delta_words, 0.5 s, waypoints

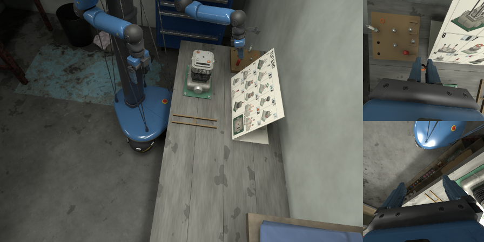R -126 853 763, 8 99 -6, 60 0 80, 94. L 402 878 969, 35 94 -6, -19 1 -98, 16. Base. Camera 1046, 7 86 51, 100 -8 0

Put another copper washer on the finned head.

R right 0 tipaway 0 L left 177 up 67 near 71 cw 17 tipleft 1 close 16 B500500500
